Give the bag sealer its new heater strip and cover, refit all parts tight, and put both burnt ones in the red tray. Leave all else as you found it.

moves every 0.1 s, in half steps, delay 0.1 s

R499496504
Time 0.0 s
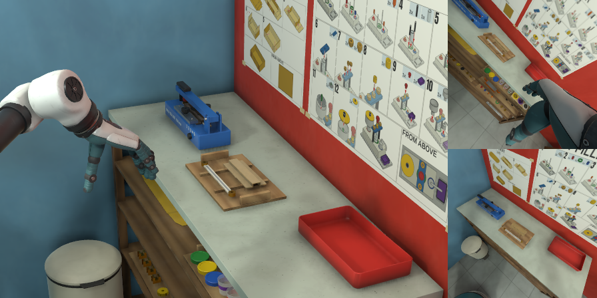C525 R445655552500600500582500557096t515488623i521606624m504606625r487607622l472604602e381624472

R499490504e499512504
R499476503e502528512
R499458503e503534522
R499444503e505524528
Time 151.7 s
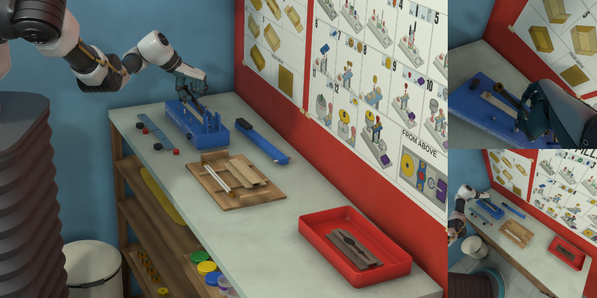C525 R473693758510600499592492538001t518534607i521556608m506545563r490543556l478541551e418644673

R498444494
R503446489
R512448479
R524464463
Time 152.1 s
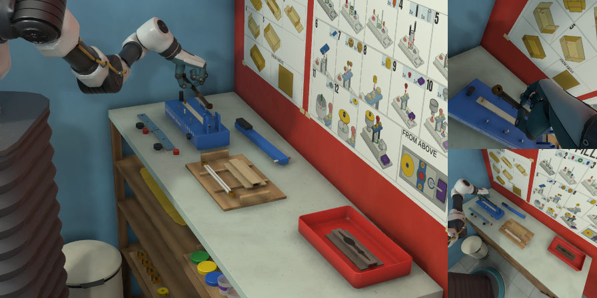C525 R474683756510600499592492538001t518534607i521556608m506545563r490543556l478541551e419645671

R534478449
R544492433
R550494427
R552496422
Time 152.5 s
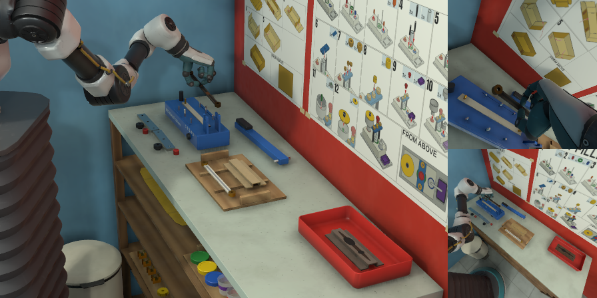C525 R482681745510600499592492538001t518534607i521556608m506545563r490543556l478541551e426651663

R554494421
R554494421
R553496424
R551496423
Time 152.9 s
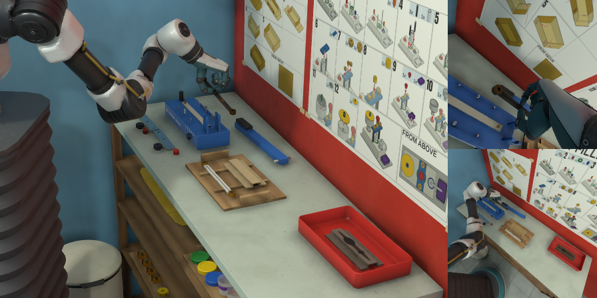C525 R492681731510600499592492538001t518534607i521556608m506545563r490543556l478541551e436656649

R552496422
R554496421
R554496421
R552496422
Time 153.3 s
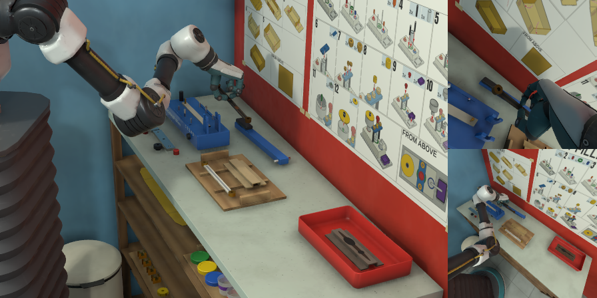C525 R503681717510600499592492538001t518534607i521556608m506545563r490543556l478541551e449655634

R551494425
R551496425
R550494427
R543496438t503511494i500491495
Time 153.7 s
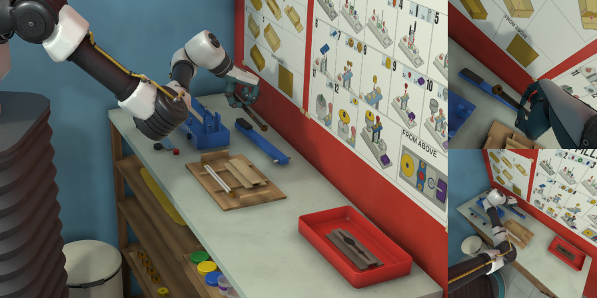C525 R513681703510600499592492538001t518534607i521556608m506545563r490543556l478541551e463646616

R531496452
R517496474
hold
hold
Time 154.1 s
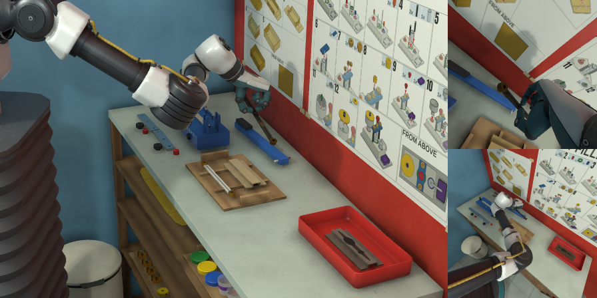C525 R517681696510600499592492538001t520535606i520556609m506545563r490543556l478541551e470637608

hold
Rt499506498i501494497
Rt497500503i499500502m500499511r501497510l501498509
Rt497501503
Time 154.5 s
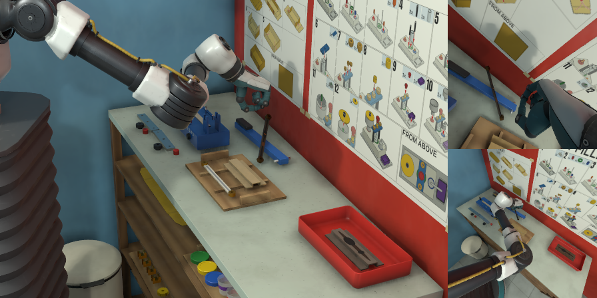C525 R517681696510600499592492538000t519540605i522551607m507544566r490541559l478540553e470637608

R498498501t498503502
Rt500501499i500497498
Rt501505496i501494496m500500499r499501498l501500499
Rt501504497m500500497r500500497l501500497
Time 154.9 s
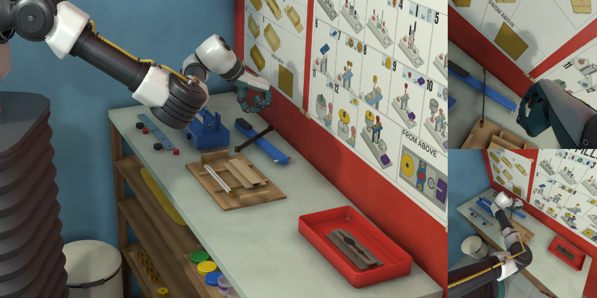C525 R517681696509600499592492538000t518540606i519551608m507544573r490540566l479539559e470637608

Rt500502499i500497499m500500497r500500497
Rm500500497r500500497l500500498
Rm500500497l500500498
Rr500501498l500501498 B504500499
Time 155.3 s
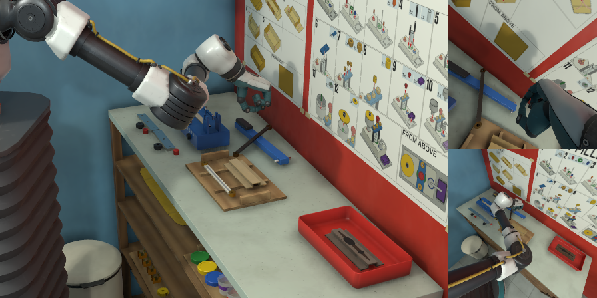C525 R517681697510600499592492538000t518540606i519551608m507544569r490540562l479540556e470637608

Rt500502499i501498498 B513499498
B525499497
B531498496
B530498497
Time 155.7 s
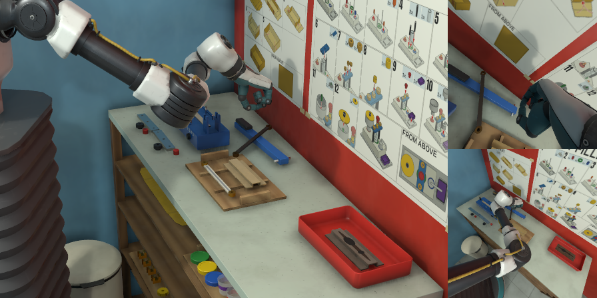C525 R519681703510600499592492537000t518540606i520551608m507544568r490541561l479541555e470638616

Rt500501499 B520499498
hold
Ri500498499
hold
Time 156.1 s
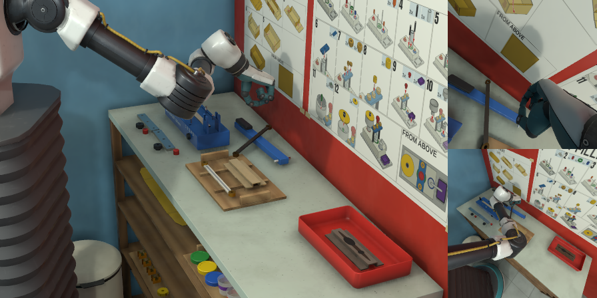C525 R520681709510600498593492537000t518540606i520551608m507544568r490541561l479541555e473636619

hold
hold
hold
hold
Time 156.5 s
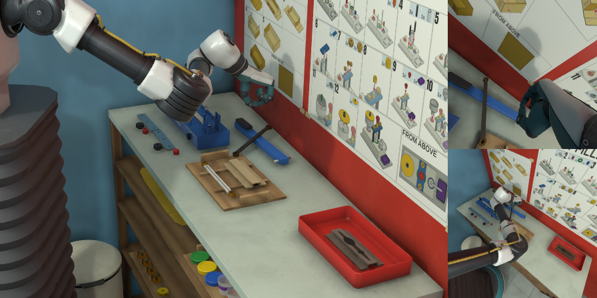C525 R520681707509600499593492537000t518540606i520551608m507544568r490541561l479541555e472637620

hold
hold
hold
R494496506502508499500t500501499i500499499
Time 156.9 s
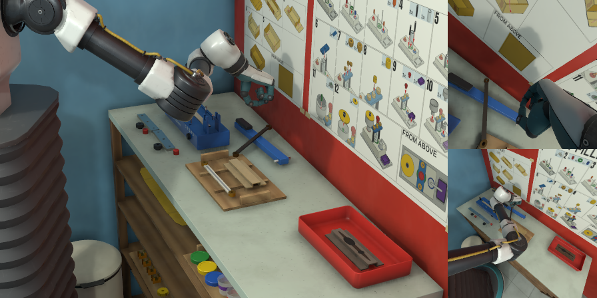C525 R520681708509600499593492537000t518540606i520551608m507544568r490541561l479541555e472637620

R490496516502514499500t500496500i499505500m500500502r500500502l500500502
R483498526502522499500t500491500i499512500m500500505r500500504l501498503
R480498530502528499500t500489502i498513500m500500505r500500504l500498503
R477504533502534499500t500493501m500499503l500499503
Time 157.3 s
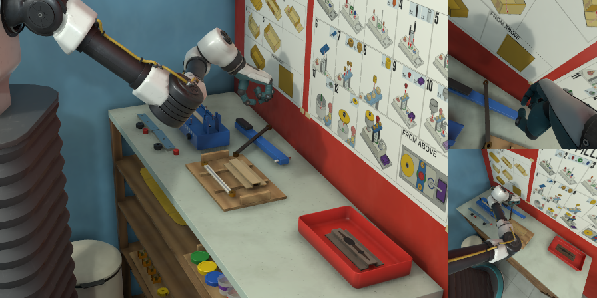C525 R518681711509600499596491525006t517532606i518562608m507544573r491540564l479539558e465646629

R479508532504538499500t500497500m499500502r499500502
R483518526504540499500
R487524519504542499500r500500501
R492534509501542497500
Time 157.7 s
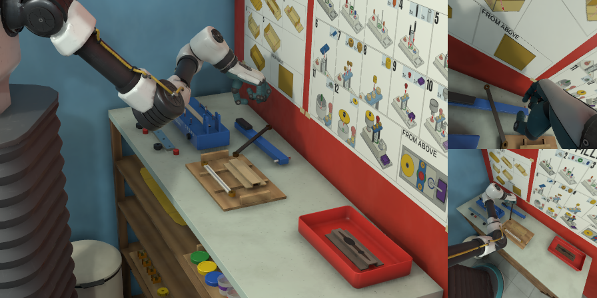C525 R515684717509600499600491500011t518529606i517566608m506544574r490540566l479539559e454653644

R495540504503540497500
R497546499504538499500
R499546498504540499500
R499546498504540499500
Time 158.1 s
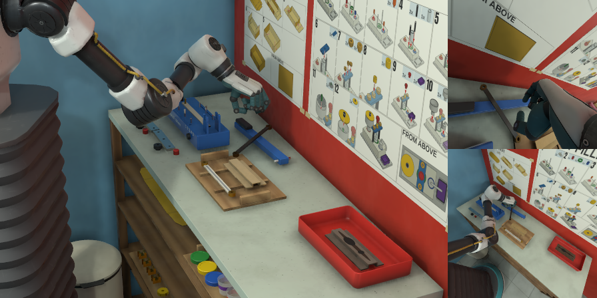C525 R515693717510600498596490474011t518529606i517566608m506544574r490541566l479539559e448655653

R497546499504540499500
R497546499504540499500
R497542499504536499500
R497540499502526499500
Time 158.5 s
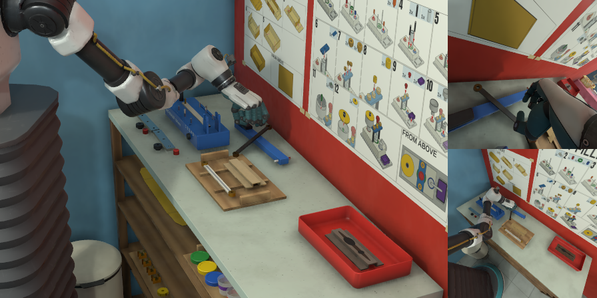C525 R515702717510600498586491451011t518529606i517566608m506544574r490541566l479539559e443652663

R497534497502516499500
R497522497
hold
hold
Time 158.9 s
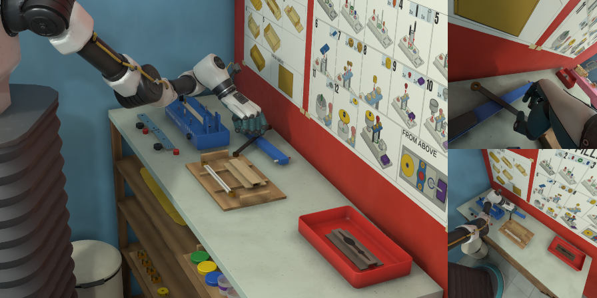C525 R515708717510600498583491444011t518529606i517566608m506544574r490541566l479539559e442650667

hold
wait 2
R497508499
R496522499
R494532500
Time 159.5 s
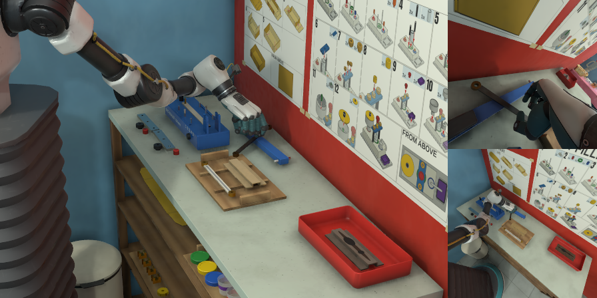C525 R514710717510600498583491445011t518529606i517566608m506544574r490541566l479539559e442650667

R496530499
R497520499497500499500
hold
hold
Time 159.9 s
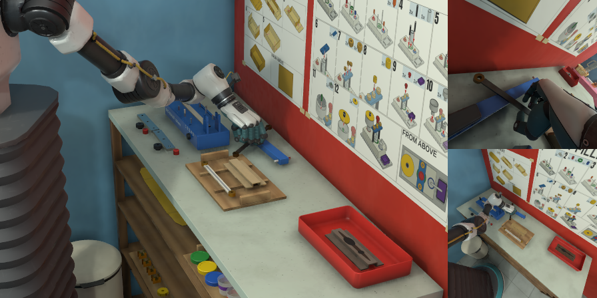C525 R514714718510599497583490445011t518529606i517566608m506544574r490541566l479539559e440648671

hold
hold
hold
R497494497
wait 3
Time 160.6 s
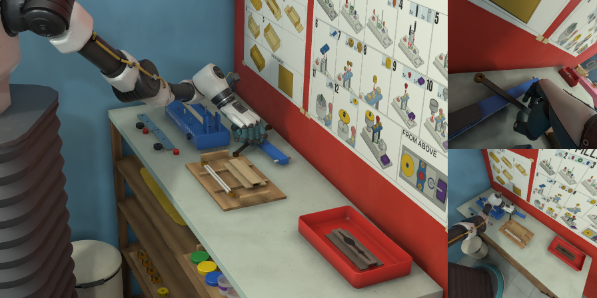C525 R514714718510599497583490445011t518529606i517566608m506544574r490541566l479539559e440648671

Rt500505500i501496500
hold
Ri500495500
Ri500495500
Rt500501500i500495500
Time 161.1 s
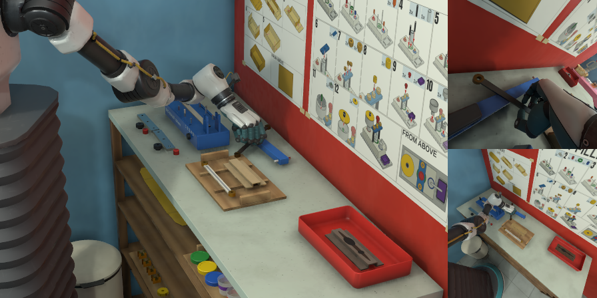C525 R514714718510599497583490445003t518534606i518561608m506544574r490541566l479539559e440648671

Rt500501500i501495500
Rt500499500i500499499
Rt501502498i501497497m500500499r500500499l500500499
Rt501506496i501494496m501500497r500500497l501500497
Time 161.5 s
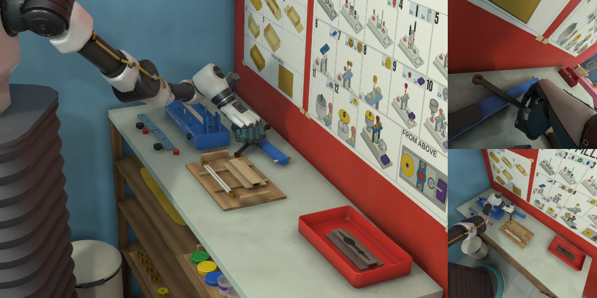C525 R514714718510599497583490445002t518533606i519558608m506544574r490541566l479539559e440648670

Rt501508496i502492496
Ri501493497m500500497r500500497l501501497
R497494497t500508497i501492497m500500497r500500497l501500497
Rm500500497r500500497l500500498
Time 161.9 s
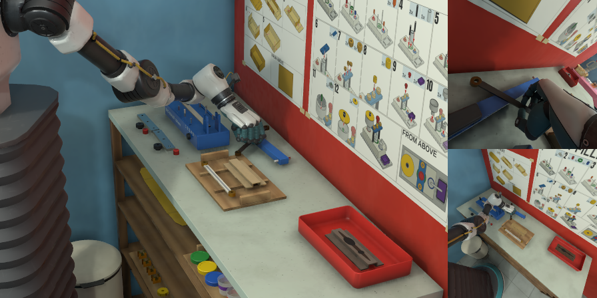C525 R514714718510599497583490445000t518535605i519557607m506544570r490540562l479539555e440648670

Rt501509496i502491496m500500497r500500497l500500498
Rm500500497r500500497l500500498
hold
R497490499m500500497r499501498l500501498
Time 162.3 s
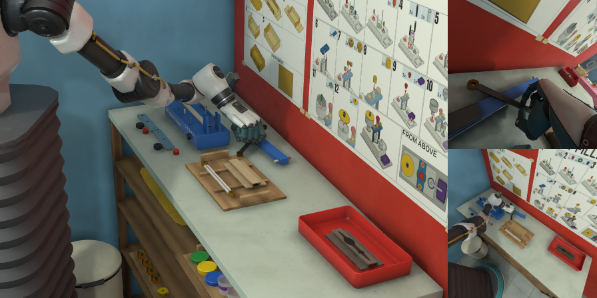C525 R514714718510599497583490445000t517535605i521556608m506544566r491540558l479539553e440649670

R497480499
R497470499
R497460497m500501498r500501499l500501499
R497454497
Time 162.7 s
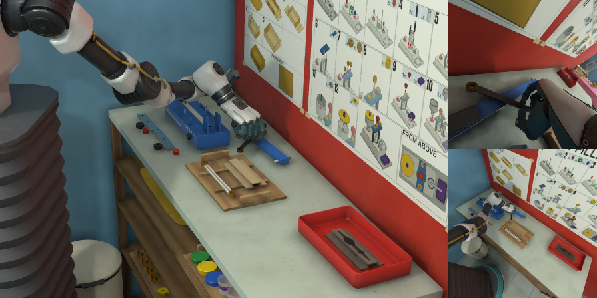C525 R514710718510599497583490445000t517535605i521556608m506544564r490541557l478541551e441650668

R499448496
R499454498r500501499l500501500
hold
hold
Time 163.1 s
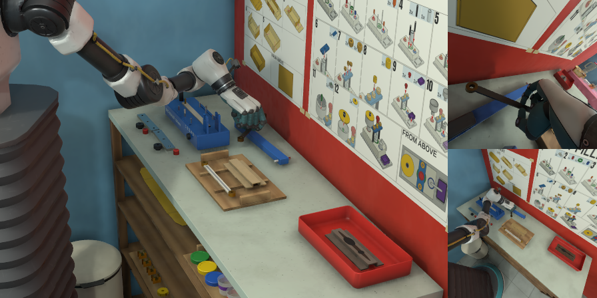C525 R514703718510599497583490445000t517535605i521556608m506545563r490542556l478542551e443650666

hold
hold
Rt503508497i500491495r500501500
R497494497
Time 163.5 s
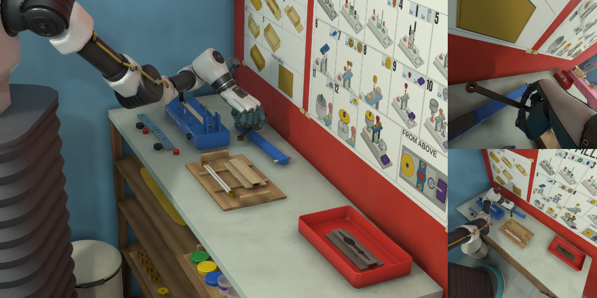C525 R514703718510599497583490445000t518535605i521556608m506545563r490543556l478542551e443650666

R499494492502492499500
R504492480502480499500
R510490467500468500500
R514488460500460500500
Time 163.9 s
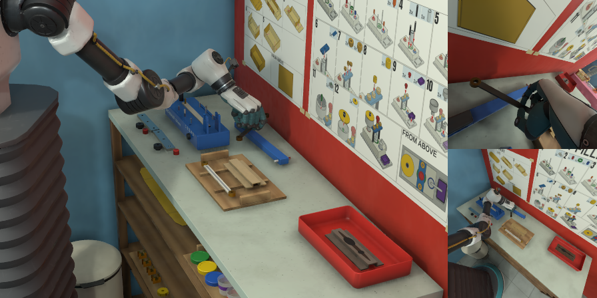C525 R515702715510599498588490454001t519535606i520556608m506545563r490543556l478542551e444654658

R514488458499458498500
R512488458499456498500
R512488460499456498500
R512488460500456500500
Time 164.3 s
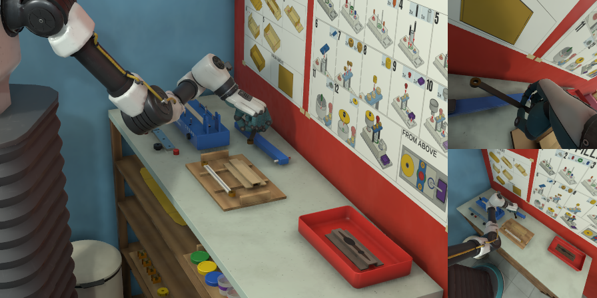C525 R518701707511599501597489480001t519535606i520556608m506545563r490543556l478542551e451657639

R512490458500458500500
R512490458502458499500
R512490460501458497500
R512490465499462498500
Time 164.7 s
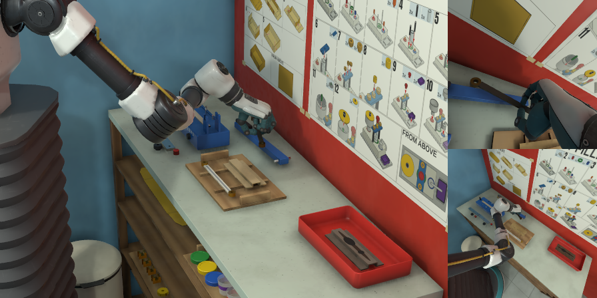C525 R521700700511599504599488507001t519535606i520556608m506545563r490543556l478542551e461650620

R508490474500470500500
hold
R499496496
hold
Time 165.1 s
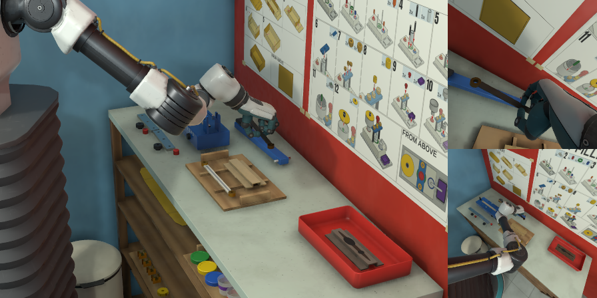C525 R522699697511599506597488520001t519535606i520556608m506545563r490543556l478542551e467642612

hold
hold
hold
hold
